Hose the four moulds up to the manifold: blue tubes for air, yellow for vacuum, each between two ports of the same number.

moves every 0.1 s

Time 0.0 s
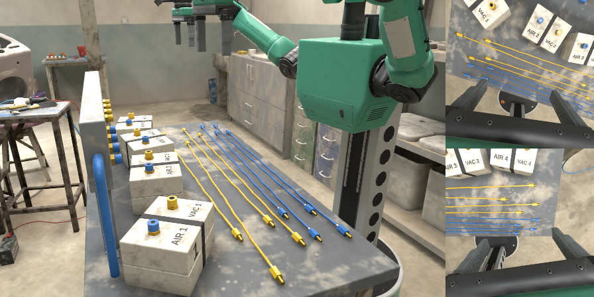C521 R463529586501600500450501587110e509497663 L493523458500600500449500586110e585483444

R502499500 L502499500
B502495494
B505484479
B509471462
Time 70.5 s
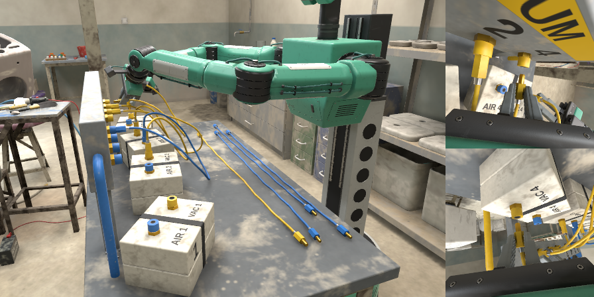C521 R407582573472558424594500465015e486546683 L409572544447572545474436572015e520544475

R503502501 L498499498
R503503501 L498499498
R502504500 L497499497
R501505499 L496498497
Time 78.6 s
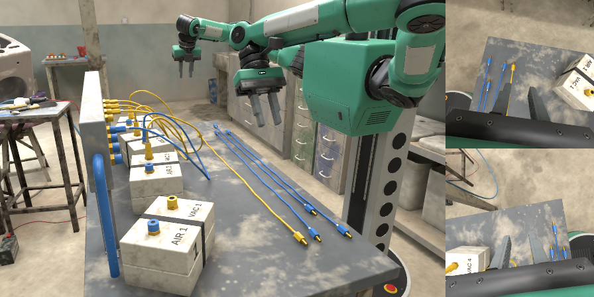C521 R461562610488594532594500534031e518524671 L527561431520582446406501467030e587497408

B492558500
B493552500
B494544500
B495533500
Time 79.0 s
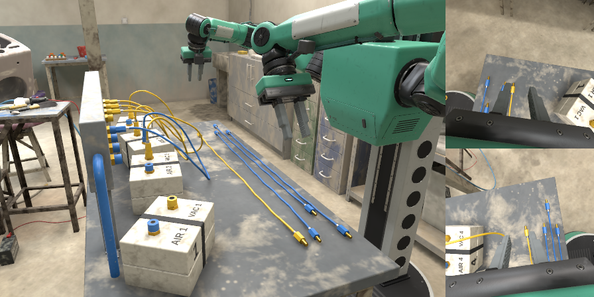C521 R472562590488594532594500534031e529524650 L537561410520582446406501467030e598497387

B496521500
L500498503500500500500 B498509501
R500501503500500500500
hold
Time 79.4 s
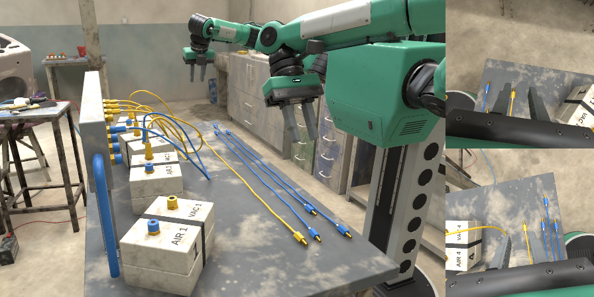C521 R473563588488594532594500534031e531524645 L539561408520582446406501467030e601497382

hold
hold
hold
hold
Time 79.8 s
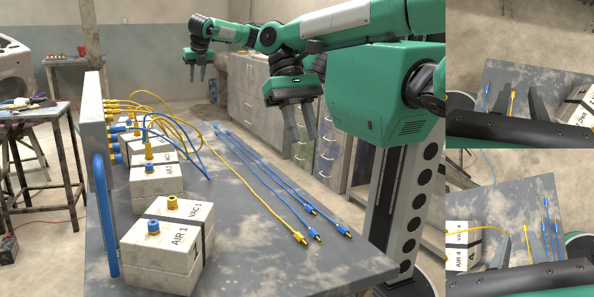C521 R473563587488594532594500534031e531524645 L539561408520582446406501467030e601497382

hold
R501508500 L501509502
R502519500 L500519503
R503530500 L499530504
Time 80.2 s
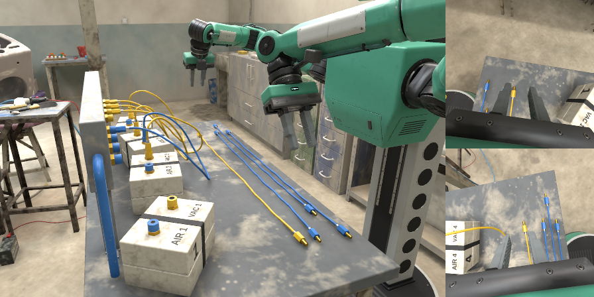C521 R473568587488594532594500534031e531526646 L539567409520582446406501467030e599499382

R503538500500500499500 L499538506499500501500
R503541500 L499542506e481516502
R503541500500500500497 L499542505e481516503
R503541500500500500497 L500542504e482518502
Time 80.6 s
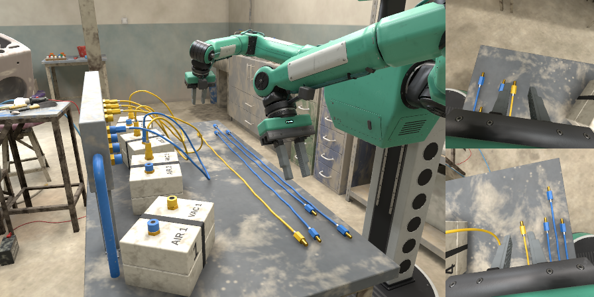C521 R474587588489594533594499533028e531531647 L538586411520581445406500467030e592505382

R503541500 L501542503500499500500
R502535500e496506497 L501536501
R501528500 L501529500
R501519499 L502521500
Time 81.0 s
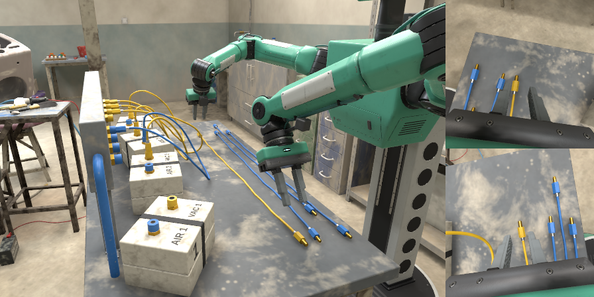C521 R474602588489594533594499533028e530535647 L538601412520581445406500466030e585513383

R502513500 L502514500
R502506500 L501506500
L501501500
hold
hold
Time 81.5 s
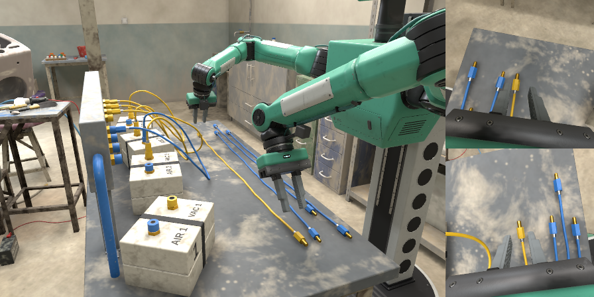C521 R475605588489594533594499534028e530536647 L538604412520581445406500466030e584515383

R500506500 L503507496
R500515501500501500500 L506515493500500501500
R500523501 L507523490
R500526501 L508527490e501522491
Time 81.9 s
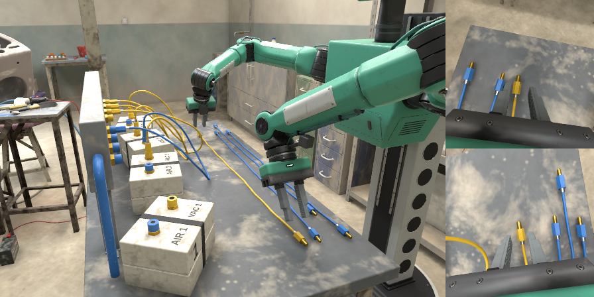C521 R474611588490594533595499533028e529538646 L539610409519581445406499466030e585519381

R501524501 L506525494e501527490
R501518500500500500500 L503519497
R501511500 L501513499
R501506500 L501507500
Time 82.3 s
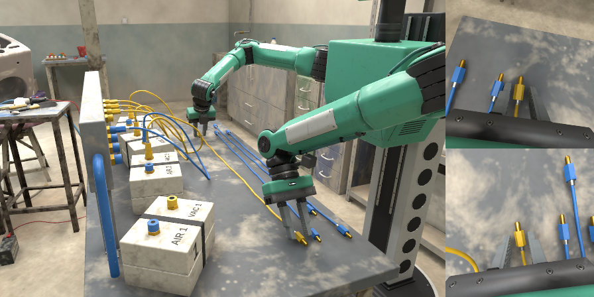C521 R474620589490594533595499533028e527540645 L541619407519581445406499466030e584527378

R501502500 L501503500
hold
L501500500
R501500500500500500472 L501500500501500500470
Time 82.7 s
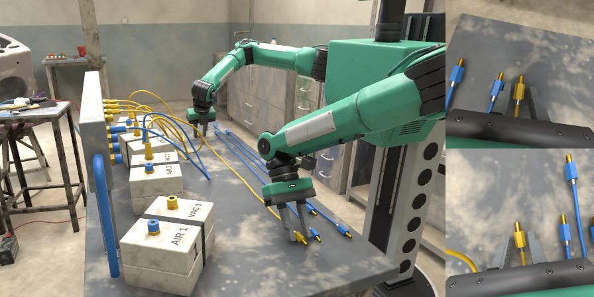C521 R474621589490594533595499532028e527541645 L541620407519581445406499466030e584527379

hold
hold
hold
hold
hold
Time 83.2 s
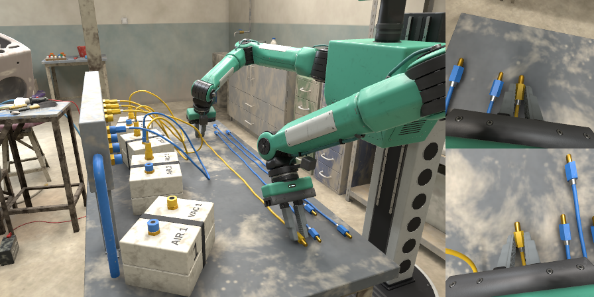C521 R474621589490594533595499532015e527541645 L541620407519582446406500466015e584527378

R502492498 L501492502
R502484496 L500483504
R502474493500499500500 L498473506501499501500
R503466490500497500500 L496466506502498503500
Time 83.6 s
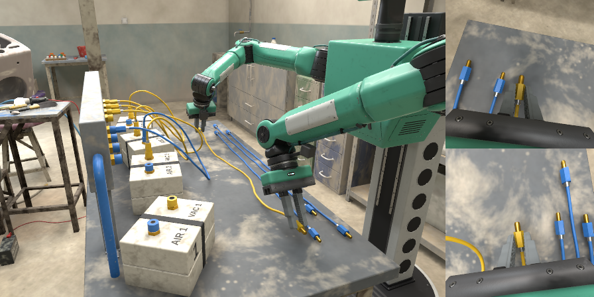C521 R474613587489594533594499534015e527539645 L540611409519583447406499465015e586524378

R500460483500492500500e495485492 L492463506507497506500
R498458477500487500500e493482489 L488462505511495509500
R496458473500484500500 L486464504513494511500
R495460472500483500500 L486467504513494511500e521493491
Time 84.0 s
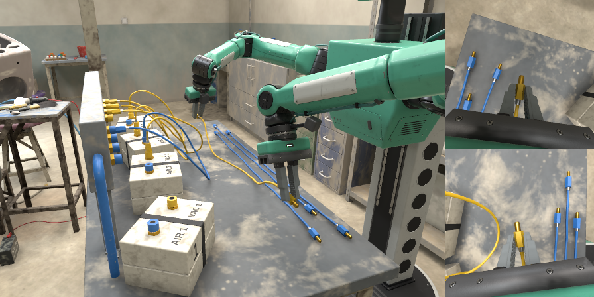C521 R473595576483594530585499552015e526532642 L534595412510592463410493457015e595519375

R495461473501483500500 L486467503513494511500e521493492
R494461472500483500500 L486467504513494512500e520495492
R494463471500483500500 L486468504513494512500
R493465470500482500500 L485468503513494511500
